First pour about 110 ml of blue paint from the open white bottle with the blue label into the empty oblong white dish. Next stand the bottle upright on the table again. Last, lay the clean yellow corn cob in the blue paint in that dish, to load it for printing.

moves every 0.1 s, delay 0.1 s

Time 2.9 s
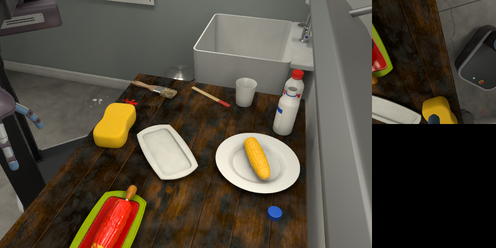C539 R394621385500600500452500588142t500418647i571541647m429541647e387559409

hold
R500502500
R500507500e500507500
R500515500e500515500
R500524500e500522500
R500531500e500527500
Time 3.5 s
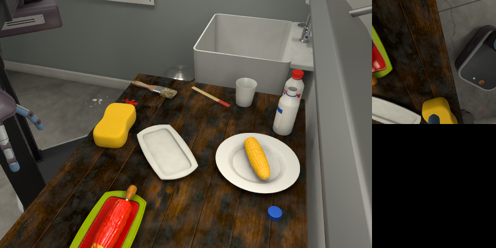C539 R394622385500600500452500588142t500418647i571541647m429541647e387561409

R500535500e500528500
R500534500e500528500
R500534500e500528500
R500534500e500528500
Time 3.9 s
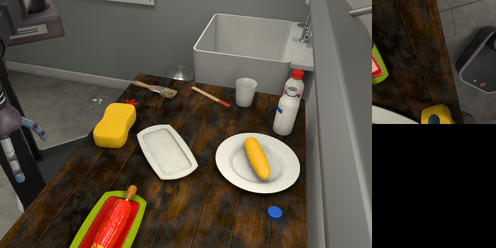C539 R394632385500600500452500588142t500418647i571541647m429541647e387571409

R500534500e500528500
R500535500e500528500
R500534500e500528500
R500533500e500528500
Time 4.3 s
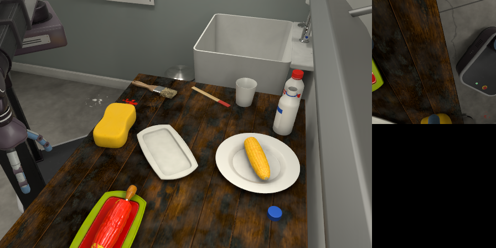C539 R394642385500600500452500588142t500418647i571541647m429541647e387581409

R500530500e500528500
R500523500e500523500
hold
hold
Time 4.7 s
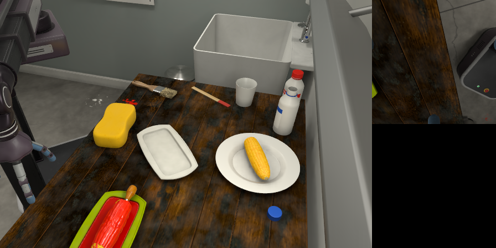C539 R394652385500600500452500588142t500418647i571541647m429541647e387590409

hold
hold
hold
R507500499499498500500t500503500i498499500m502499500
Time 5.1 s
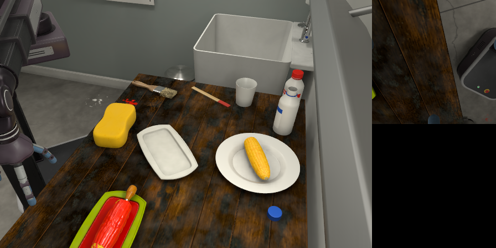C539 R394653385500600500452500588142t500418647i571541647m429541647e387591409

R515500497497495499500t500508500i493496500m507496500
R531500493494489498500t500506501i497498501m503498501
R546499490492484497500t500510503i487492504m513492504
R562498488489479496500t500501499i498499499m502499499
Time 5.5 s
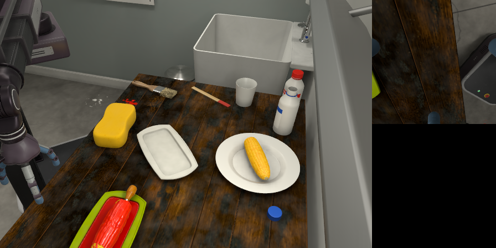C539 R401653383501600496446504584136t500425647i566538647m434538647e390591409

R572497489488476496500t500500499
R577496491486475496500t500499498i502501497m498501497
R579494494486475496500t500501500i498499500m502499500
R579493497486475496500t500512502i484491503m516491503
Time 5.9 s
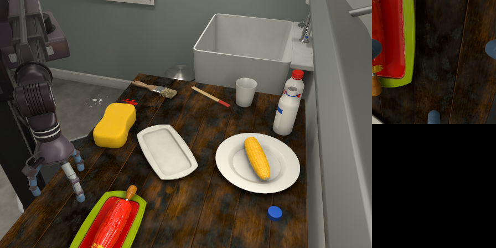C539 R425652379508598483425517564128t500427647i562536647m438536647e407591411

R579492500486475495500t500501500i499500500m500500499
R579491503486476495500i503502499m497502499
R579490507486477496500
R579489510485477496500i504502499m496502499
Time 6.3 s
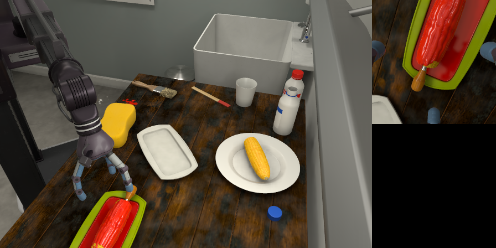C539 R453649378520594471411530535122t500430647i559534647m441534647e426591416

R579488513485477496500
R578487516485478496500
R577486519485478496500
R576485522485479496500
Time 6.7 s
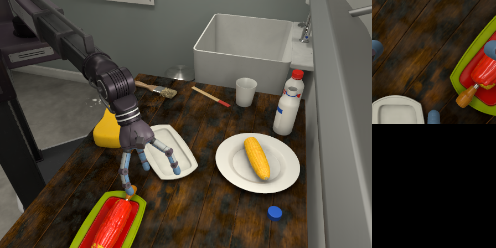C539 R481645382532587462407537505126t500429647i561535647m438535646e443591424

R575485525485479496500
R574484528485480496500
R573483531485480496500
R572482534485480495500
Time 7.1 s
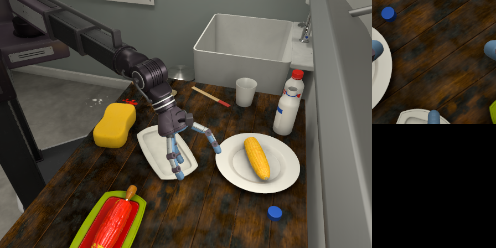C539 R507639390545578457411538475126t500429647i561535647m438535646e460591433

R571482537485481495500
R569481539485482495500
R568481542484482496500
R565480544484482495500
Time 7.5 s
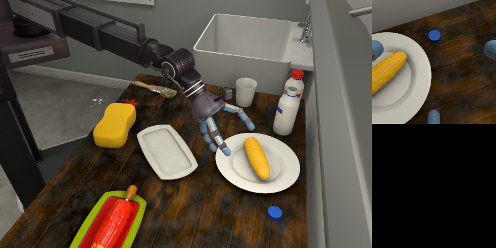C539 R532633403559568456421535449126t500429647i561535647m438535646e475591444

R564479547484483495500
R562479549484484494500
R560479551484484495500
R558478553484484494500
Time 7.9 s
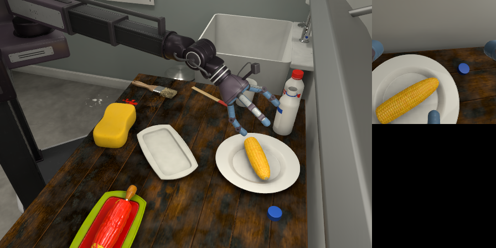C539 R555626419571555457435527429126t500429647i561535647m438535646e489591457

R556477555485485494500
R554476558485485494500
R551477559485486494500
R547478558485487494500
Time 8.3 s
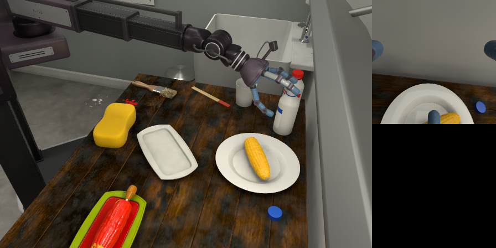C539 R575618438582543461451516414126t500429647i561535647m438535646e501592471

R541480555486489494500
R534483547488491494500
R526486539491492495500
R518489527493495496500
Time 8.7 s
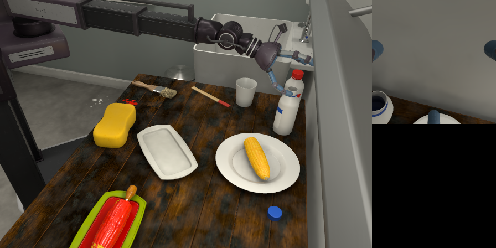C539 R589611456589532466463504407126t500429647i561535647m438535646e511591485

R512492518496496498500
R506495509
hold
hold
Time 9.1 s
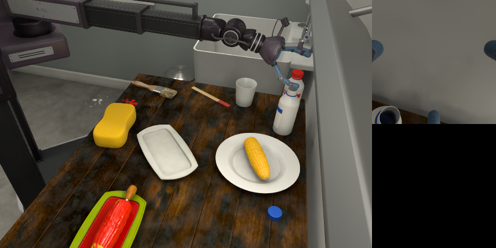C539 R593608463591528469467500405126t500429647i561535647m438535646e514591490

R500500501
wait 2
R500503500e500503500
R500508500e500508500
R500514500e500515500
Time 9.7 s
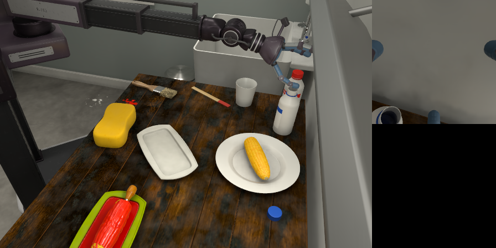C539 R593609463591528469468500405126t500429647i561535647m438535646e514591491

R500521500e500520500
R500527500e500525500
R500533500e501528500
R500534500e501528500
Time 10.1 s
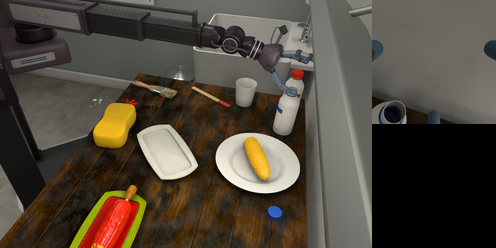C539 R593616463591528469468500405126t500429647i561535647m438535646e514598491

R500533500e501528500
R500531500e500528500
R500530500e500528500
R500531500e500528500
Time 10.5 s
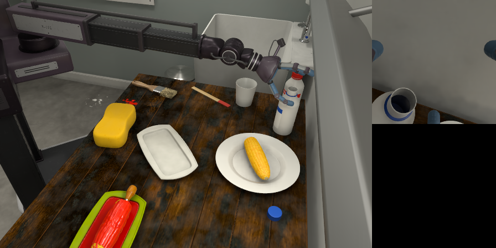C539 R593627463590529469468500405126t500429647i561535647m438535646e514608491

R500531500e500528500
R500530500e500528500
R500531500e500528500
R500530500e500528500
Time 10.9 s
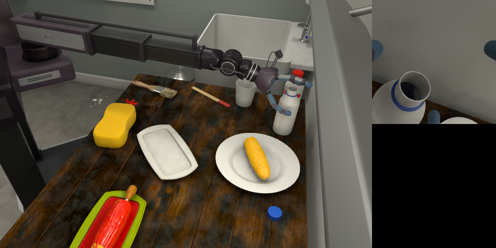C539 R593637463590529469468500405126t500429647i561535647m438535646e514618491

R500531500e500528500
R500530500e500528500
R500531500e500528500
R500530500e500528501
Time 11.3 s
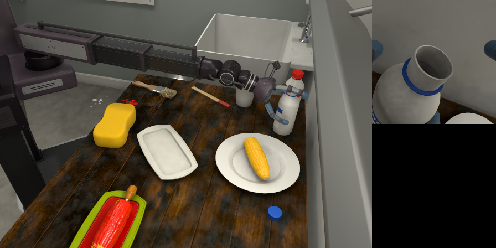C539 R593647463590529469468500405126t500429647i561535647m438535646e514628490

R500530500e500528501
R500528500e500528501
R500524500e499528501
R500518500e499522501
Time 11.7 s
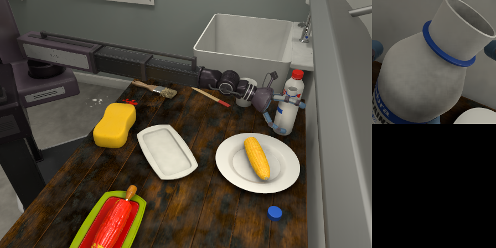C539 R593657463591529469467500405126t500429647i561535647m438535646e514638491

R500511500e499513501
hold
hold
hold
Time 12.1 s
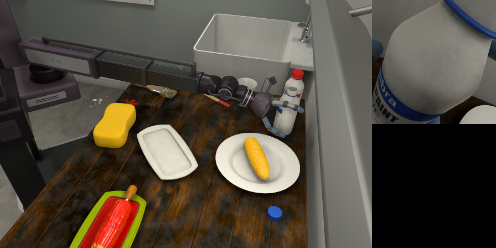C539 R593660463591528469467500405126t500429647i561535647m438535646e514643491

R502499500t500504500i498499500m503498500
R504500500t500510500i493496500m508495500
R506500499t500512500i490494500m511494500
R507500499i490494500m511494500
R507500498t500505500i490494500m511494500
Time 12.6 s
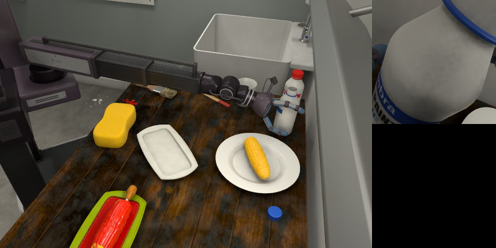C539 R595660463591528469468500405107t500439647i554531647m447530646e515643490

R507500499t500504500i490494500m511494500
R506500499t500505500i490494500m511494500
R506500499t500507500i490494500m511494500
R505499499t500508500i490494500m510494500
